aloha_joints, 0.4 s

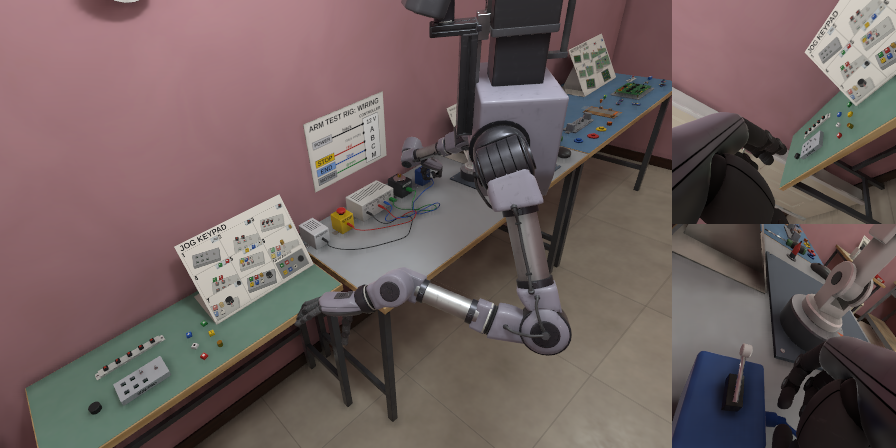R joints -4 44 55 25 -88 139, 176 -716 39, 1 -1 -100, -93 -38 -1, 5, tips 15 32 108, 22 61 110, 5 44 74, -11 40 65, -27 37 59. L joints -22 32 128 0 -45 10, 442 383 264, 43 27 -86, -89 26 -37, 96, tips 15 12 123, 26 -105 124, 5 -106 125, -16 -106 122, -40 -102 103. Torso joints 577. Base. Camera 194 1049 1067, 21 -79 -58, -98 -17 -12
[-0.387, 0.564, 2.234, 0.003, -0.783, 0.181, 1.00, 0.015, 0.012, 0.123, 0.026, -0.105, 0.124, 0.005, -0.106, 0.125, -0.016, -0.106, 0.122, -0.040, -0.102, 0.103, -0.075, 0.776, 0.964, 0.434, -1.531, 2.421, 0.05, 0.015, 0.032, 0.108, 0.022, 0.061, 0.110, 0.005, 0.044, 0.074, -0.011, 0.040, 0.065, -0.027, 0.037, 0.059, 0.577, 0.000, 0.000, 0.000]

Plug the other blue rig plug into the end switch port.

[-0.387, 0.564, 2.234, 0.003, -0.782, 0.181, 1.00, 0.015, 0.012, 0.123, 0.026, -0.105, 0.124, 0.005, -0.106, 0.125, -0.016, -0.106, 0.122, -0.040, -0.102, 0.103, -0.356, 0.907, 1.298, 0.583, -1.551, 2.512, 0.09, 0.015, 0.029, 0.108, 0.022, 0.064, 0.110, 0.005, 0.043, 0.074, -0.011, 0.040, 0.066, -0.027, 0.037, 0.060, 0.577, 0.000, 0.000, 0.000]
